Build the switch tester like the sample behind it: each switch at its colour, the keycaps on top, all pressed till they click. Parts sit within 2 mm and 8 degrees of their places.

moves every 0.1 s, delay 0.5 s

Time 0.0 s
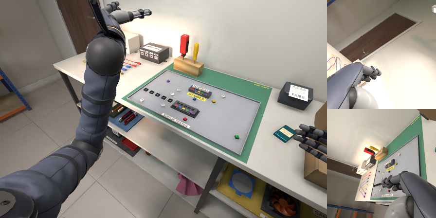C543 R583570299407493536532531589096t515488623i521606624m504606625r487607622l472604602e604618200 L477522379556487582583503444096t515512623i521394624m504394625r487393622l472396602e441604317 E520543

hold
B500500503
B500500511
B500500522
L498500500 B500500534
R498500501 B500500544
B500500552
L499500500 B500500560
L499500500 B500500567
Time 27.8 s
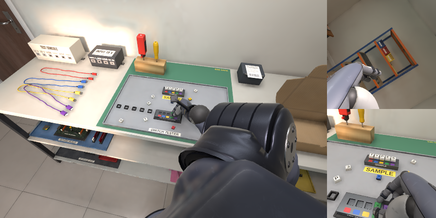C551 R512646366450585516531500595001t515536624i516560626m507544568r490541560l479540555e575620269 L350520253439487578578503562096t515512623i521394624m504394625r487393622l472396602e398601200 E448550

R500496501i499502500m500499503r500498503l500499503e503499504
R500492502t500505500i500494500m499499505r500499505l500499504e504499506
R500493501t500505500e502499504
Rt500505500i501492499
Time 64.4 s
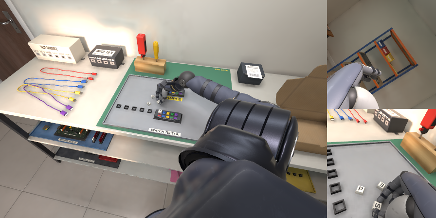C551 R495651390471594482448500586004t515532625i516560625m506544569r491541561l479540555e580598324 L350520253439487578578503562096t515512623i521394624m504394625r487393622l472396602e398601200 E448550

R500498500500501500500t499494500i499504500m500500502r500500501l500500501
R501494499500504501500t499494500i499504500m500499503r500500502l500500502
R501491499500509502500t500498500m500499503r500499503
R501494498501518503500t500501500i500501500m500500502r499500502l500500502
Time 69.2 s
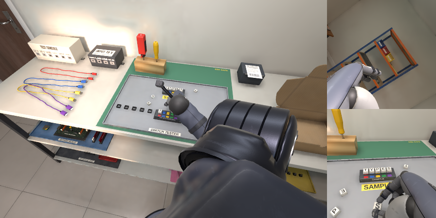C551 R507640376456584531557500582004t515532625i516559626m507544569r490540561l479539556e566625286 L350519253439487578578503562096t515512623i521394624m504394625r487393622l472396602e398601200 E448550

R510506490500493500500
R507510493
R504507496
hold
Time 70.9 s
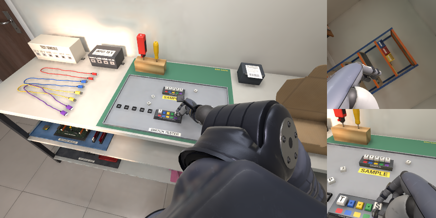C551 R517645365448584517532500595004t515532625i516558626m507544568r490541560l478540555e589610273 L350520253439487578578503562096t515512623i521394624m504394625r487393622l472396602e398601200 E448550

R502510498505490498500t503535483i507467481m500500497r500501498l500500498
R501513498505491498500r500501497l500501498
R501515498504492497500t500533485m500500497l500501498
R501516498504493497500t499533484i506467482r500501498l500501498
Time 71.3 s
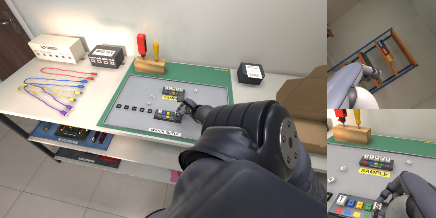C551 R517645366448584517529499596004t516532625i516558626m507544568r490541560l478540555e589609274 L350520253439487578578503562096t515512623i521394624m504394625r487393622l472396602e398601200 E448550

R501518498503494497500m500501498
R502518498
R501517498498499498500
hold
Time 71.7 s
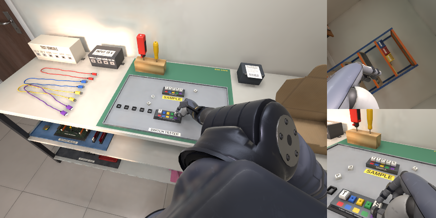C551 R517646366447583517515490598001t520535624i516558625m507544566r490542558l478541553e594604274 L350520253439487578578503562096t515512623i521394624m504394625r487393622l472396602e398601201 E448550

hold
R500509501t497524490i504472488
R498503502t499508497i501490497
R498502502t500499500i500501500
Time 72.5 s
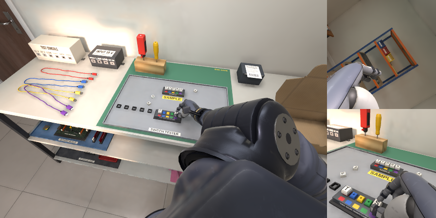C551 R518646366447583518506483598000t523537623i517560626m507545563r490543557l478542551e596602275 L350520253439487578578503562096t515512623i521394624m504394625r487393622l472396602e398601201 E448550

R502477502500499500500t494495501i499503500m500499507r500498507l500499502
R507481510499495499500t494496501m500500505l501498505
R511487519499491497500t496498500m500500503r500499503l500500504e519466531
R515493526499487496500m499500502r500500502l500500502e517461537
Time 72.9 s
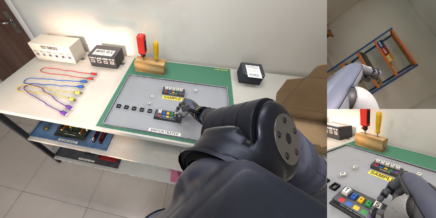C551 R517645365448584516507485599006t523533624i516562626m507545563r490543557l478542551e597601276 L350519253439487578578503562096t515512623i521394624m504394625r487393622l472396602e398601200 E448550

R517497529499484495500r500500502l500500502e514456540
R517498529499485496500m500500502e508458540
R516499528499486496500m500500502r500500502e501473532
R516500528499486496500t499500500m500500502l501500501e496488525
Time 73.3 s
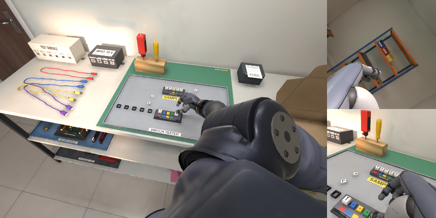C551 R519637367449585514503485599013t518528625i515567626m507544569r490540562l478540554e601594281 L350519253439487578578503562096t515512623i521394624m504394625r487393622l472396602e398601201 E448550

R517499529499486496500m500500502l501500501e492501522
R518499530499485496500m500500502e488514519
R518500531499483495500m500500502l500499501e483523521
R518500532499483495500e478523527
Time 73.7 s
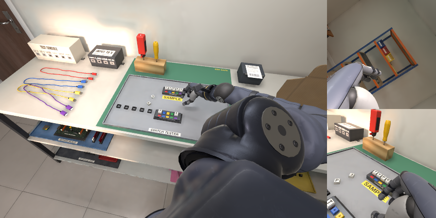C551 R525635378453588502481487597013t516527624i515567626m506544570r490540565l478540558e607576298 L350519253439487578578503562096t515512623i521394624m504394625r487393622l472396602e398601200 E448550

R518500532498483495500l500500501e476514533
R517501530498483495500e476500539
R515504527499483495500e476491540
R513509522500485495500e476490536
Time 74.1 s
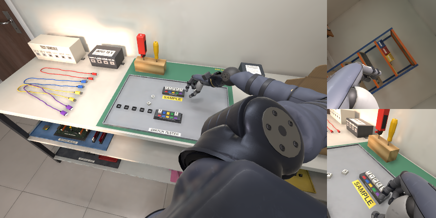C551 R533635391459591491460491591013t515527624i515567626m506544573r490540566l479540559e604576308 L350520253439487578578503562096t515512623i521394624m504394625r487393622l472396602e398601200 E448550

R511520517500492497500e478498526
R508527511
R504525505
R501517501501500499500
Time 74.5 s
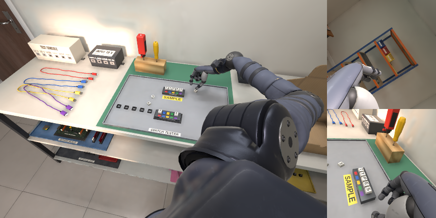C551 R541635404469593479438497578013t515527624i515567626m506544574r490540566l479539560e594581322 L350520253439487578578503562096t515512623i521394624m504394625r487393622l472396602e398601200 E448550

hold
R500502500
R500500500500500500500
hold
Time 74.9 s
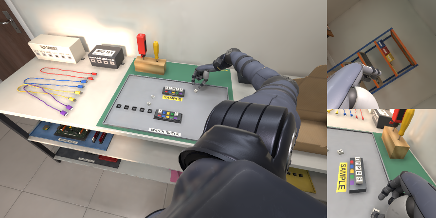C551 R546643412476594474427500569013t515527624i515567626m506544574r490540566l479539560e584580333 L350519253439487578578503562096t515512623i521394624m504394625r487393622l472396602e398601200 E448550

hold
R501505500
R501509500
R500509500
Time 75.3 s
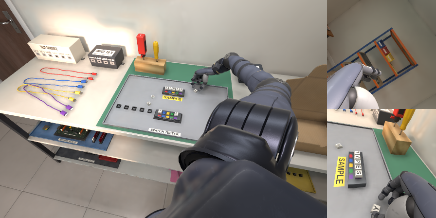C551 R546647412477594475427500569013t515527624i515567626m506544574r490540566l479539560e582583334 L350519253439487578578503562096t515512623i521394624m504394625r487393622l472396602e398601200 E448550

R500507500t500503500i500494499
R500505500t500504500
Rt500504500i500494500
Rt500504500i501496500
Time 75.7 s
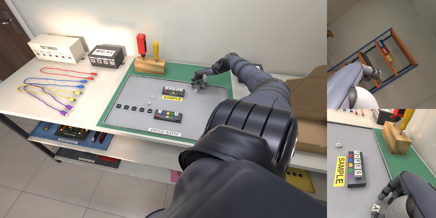C551 R546648412477594475427500569013t515527624i515567626m506544574r490540566l479539560e582583334 L350519253439487578578503562096t515512623i521394624m504394625r487393622l472396602e398601200 E448550

Rt500505500i501496500
Rt500505500i501495500
R499500500t500502499i500497500
R499495500t500506498i500497498m500500499r500500499l500500499
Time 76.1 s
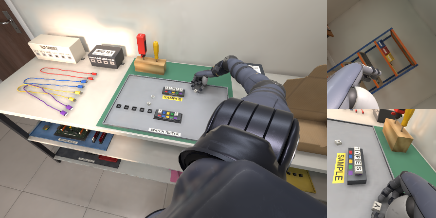C551 R547651412476594475427500569010t515529624i515563625m506544574r490540566l479539560e580585335 L350519253439487578578503562096t515512623i521394624m504394625r487393622l472396602e398601200 E448550

R499487499t500507498i500496498m500500497r500500497l501500497
R496478493
R493474486500503500500i501495499m500500497r500500497l501500497
R492481484500514500500m500500497r500501498
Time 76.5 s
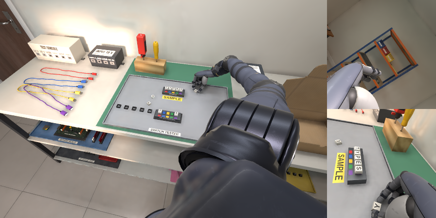C551 R547651413477594475427500569006t515530625i516559626m506544574r490540566l479539560e580585335 L350519253439487578578503562096t515512623i521394624m504394625r487393622l472396602e398601200 E448550

R494491486500526500500t501504499r500501498l500501498
R495497486500531500500
R494498486500531500500e521497469
R492498485499530501500e512511471
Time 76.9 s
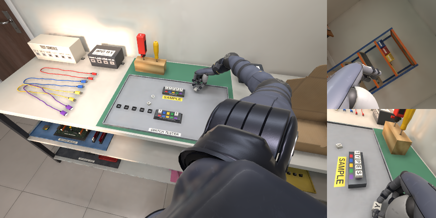C551 R546646411477594475427500569004t515532624i516559625m506544572r490540564l479539557e584582333 L350519253439487578578503562096t515512623i521394624m504394625r487393622l472396602e398601200 E448550

R491498485500530501500t500506499m500500499e504524471
R491500484500531500500i501494498r500500499e498530473
R490500482500532500500m500500499e492534476
R489500482500533500500m500500499
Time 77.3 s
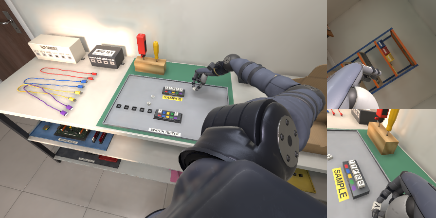C551 R543641405471594484453500588004t515532624i516558626m506544569r490541561l479540555e596578320 L350519253439487578578503562096t515512623i521394624m504394625r487393622l472396602e398601200 E448550

R489500482500534500500
R490501483500534500500
R491502485500534499500
R491502486500534499500e470528507
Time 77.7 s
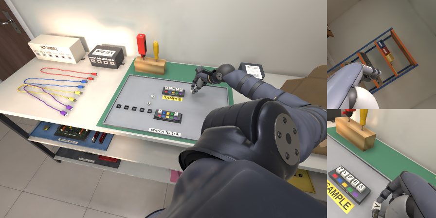C551 R539640399466594498496501600004t515532625i516558625m507544568r490541561l479540555e599586308 L350520253439487578578503562096t515512623i521394624m504394625r487393622l472396602e398601200 E448550

R491503487499534500500e467524511
R491507486499528500500e469521508
R490515483499518499500e477517500
R492520485499509499500i500496499e487512495
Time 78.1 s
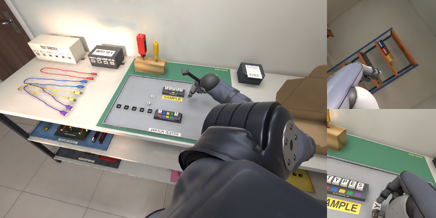C551 R534640392469594515545500589004t515532625i516558625m507544568r490541560l479540555e591603300 L350520253439487578578503562096t515512623i521394624m504394625r487393622l472396602e398601200 E448550

R496521492e494506494
R499518498e498503495
R501512500e499501497
R501506500500500500500t500502499i500497499e500500499
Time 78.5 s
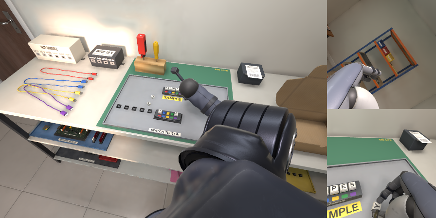C551 R531641386479594528581500559004t515532625i516558625m507544568r490541560l479540555e578614302 L350520253439487578578503562096t515512623i521394624m504394625r487393622l472396602e398601200 E448550

R500503500t500499500i500499500
Rt500498500i500501500
Rt500497500i500503500
R500500500t500496500i500504500
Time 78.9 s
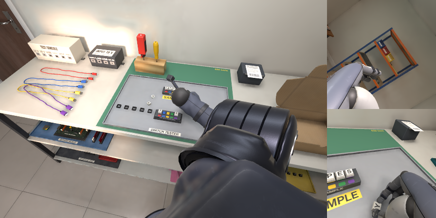C551 R529649382482594529585500552004t515532625i516559626m507544568r490541560l479540555e574617300 L350519253439487578578503562096t515512623i521394624m504394625r487393622l472396602e398601200 E448550

R500499500t500493500i499509500m500500502r500500501l500500501
R500496500500498500500i499506500r500500502l500500502
R500492500500494501500t500499500m500499503r500499503l500499503
R501492501500486502500t500502500m500499504r500499503
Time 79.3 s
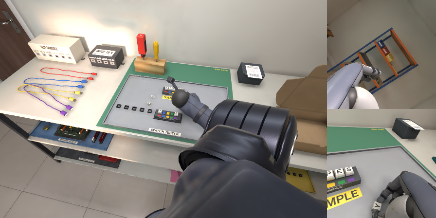C551 R529651382482594530586500552006t515531625i516559626m507544568r490541560l479540555e574617300 L350520253439487578578503562096t515512623i521394624m504394625r487393622l472396602e398601200 E448550

R503496502501478503500i500499500r500500502l500499502
R503498501501472505500r500500502l500500502e536474487
R502499501501470505500m500501502r500500502
R502499502502469505500
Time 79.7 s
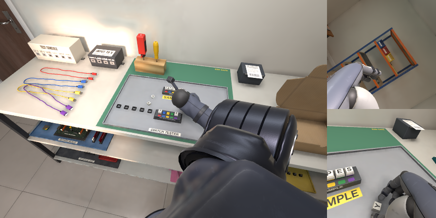C551 R529651382482594529585500553016t515525625i515567626m507544569r490541561l479540556e574617300 L350520253439487578578503562096t515512623i521394624m504394625r487393622l472396602e398601200 E448550

R502500502502469506500e532461500
R502499502501469506500
R501499503501469505500e524456516
R501499503501471505500e515464517
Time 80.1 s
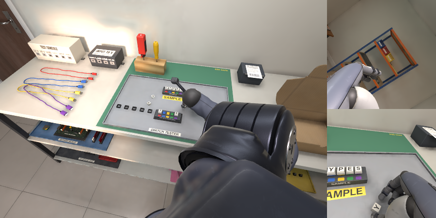C551 R529649382470593522565503576013t515527625i515567626m507543573r490540565l478539559e585610296 L350520253439487578578503562096t515512623i521394624m504394625r487393622l472396602e398601200 E448550

R501499503501476504500e509470518
R501499502501479504500e505473519
R501500502501480504500e500485516
R501500503501481503500e495507506
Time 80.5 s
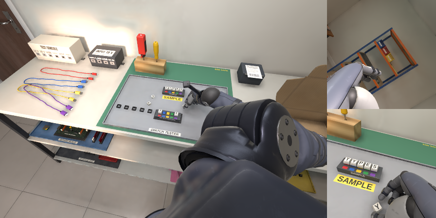C551 R529648382456590506524505597014t515527625i515566626m507544574r490540566l478539559e599593297 L350520253439487578578503562096t515512623i521394624m504394625r487393622l472396602e398601200 E448550

R500500502501480503500e489527498
R499499500501480504500
R498499500501483503500
R499499500501488502500
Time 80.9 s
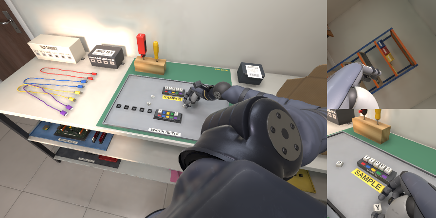C551 R529648383451587489485504599014t515527625i515566626m507544574r490540566l478539559e604579305 L350519253439487578578503562096t515512623i521394624m504394625r487393622l472396602e398601200 E448550

hold
hold
hold
R500500500
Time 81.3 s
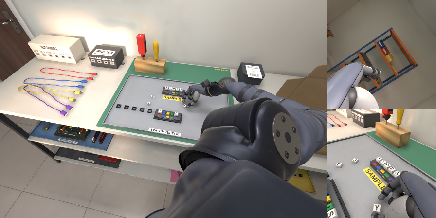C551 R529648383452584476458501591014t515527625i515566626m507544574r490540566l478539559e600586306 L350519253439487578578503562096t515512623i521394624m504394625r487393622l472396602e398601200 E448550

R500501500
R499506501500498500500
R499510502500497500500
R500509502
R500507500t500506500i501494500
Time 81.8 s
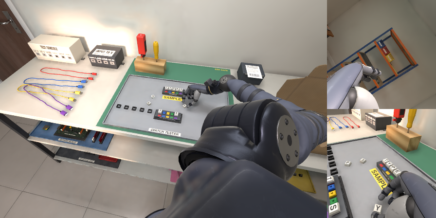C551 R529647383453584472448500586014t515527625i515566626m507544574r490540566l478539559e598589308 L350520253439487578578503562096t515512623i521394624m504394625r487393622l472396602e398601200 E448550

R500504499
Ri501493500
Rt499507499i500494499
Rt499507499i500494499
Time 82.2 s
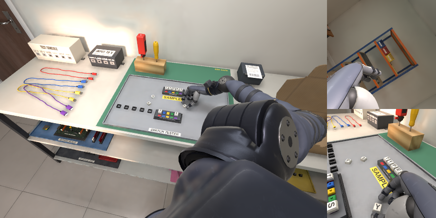C551 R529650384454584471446500584014t515527625i515566626m507544574r490540566l478539559e597590309 L350520253439487578578503562096t515512623i521394624m504394625r487393622l472396602e398601200 E448550

Rt499508499i500494500
R499501501t500506498i501497499
R499496500t500508498i501496498m500500497r500500498l501500498
R498488500r500500497
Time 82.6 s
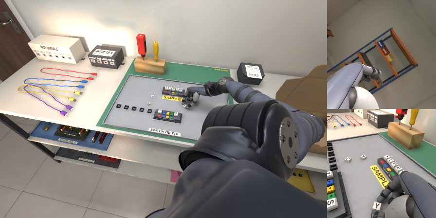C551 R529651384454584471446500584007t516529625i516560626m507544574r490540566l478539559e596591309 L350519253439487578578503562096t515512623i521394624m504394625r487393622l472396602e398601201 E448550

R495478497500500500500t500505498m500500497l501500497
R491474493500502500500m500500497r500500497
R484481489500512499500t500504499m500500497r500501498l500501498e509495485
R479489485500522499500e506506475
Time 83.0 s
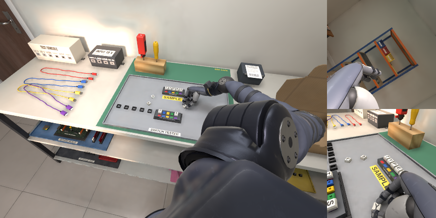C551 R529651384454584470446500584005t516531625i516557626m507544574r490540566l478539559e596591309 L350520253439487578578503562096t515512623i521394624m504394625r487393622l472396602e398601200 E448550

R477494484500525500500e502515472
R476496484500525501500e492528471
R475498484500526501500e474552463
R474500483500528500500e457564459
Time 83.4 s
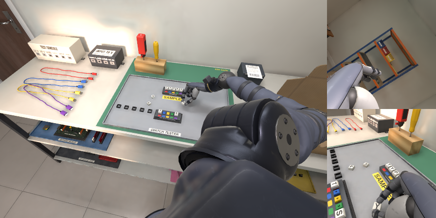C551 R526642382454584472449500586005t515531624i516558626m507544570r490540562l479539556e599587308 L350519253439487578578503562096t515512623i521394624m504394625r487393622l472396602e398601200 E448550

R474501484500527500500t501506498i500495498r499501499l500500499
R477501486501523500500m500500499
R482503489500516499500t501506499
R488508493500508499500t501505499i501496499r500500499
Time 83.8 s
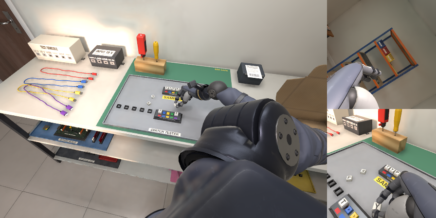C551 R515640375447584491483500599005t515531625i516558625m507544569r491541561l479540555e599594297 L350520253439487578578503562096t515512623i521394624m504394625r487393622l472396602e398601200 E448550

R494509497
R498506499
hold
hold
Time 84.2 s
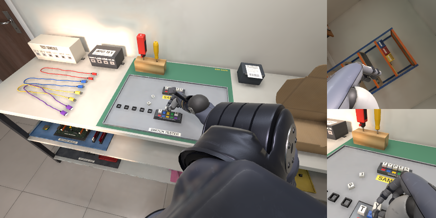C551 R505640369446584511520500598004t515532624i516558625m507544568r490542561l478540555e580617281 L350519253439487578578503562096t515512623i521394624m504394625r487393622l472396602e398601200 E448550

hold
R501501500
R502502501
R502503501
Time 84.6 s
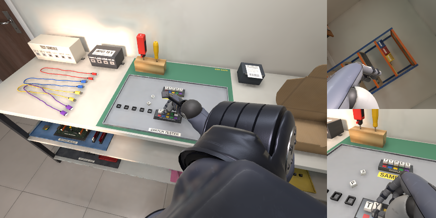C551 R502643368447584513524500597005t516532624i516558625m507544568r490541560l478540554e573622277 L350519253439487578578503562096t515512623i521394624m504394625r487393622l472396602e398601200 E448550

R501504501
R500505500
R500505500
R500503500
hold
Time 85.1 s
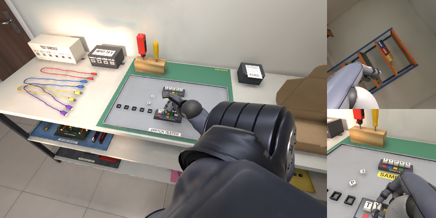C551 R503643368447584513524500597005t516532624i516558625m507544568r490541560l478540554e573621277 L350519253439487578578503562096t515512623i521394624m504394625r487393622l472396602e398601200 E448550

hold
R500503500501497500500t501507499i501493498m500500501r500500501l500500501
R500505499503495499500t501515496i502485495
R501508498504493498500t502525491i504476489m500500499r500500499l501500499
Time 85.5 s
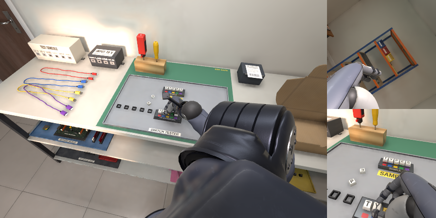C551 R503645369447584513524500597005t516531625i516558625m507544568r490541560l478540554e573622277 L350519253439487578578503562096t515512623i521394624m504394625r487393622l472396602e398601200 E448550

R500511498505491498500t503534484i506467481m500500497r500501498l501501498
R500513498505491498500i507467481r500501497
R500515498504492498500i506467482m500500497r500501497l500501498
R500517498503493497500t500533484
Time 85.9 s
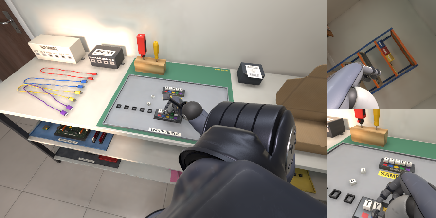C551 R503645369447584513522499598005t516531625i516558625m507544568r490541560l478540554e574621277 L350519253439487578578503562096t515512623i521394624m504394625r487393622l472396602e398601200 E448550

R500519497502494497500i507467482m500501498l500500498
R499519497500496497500
hold
hold
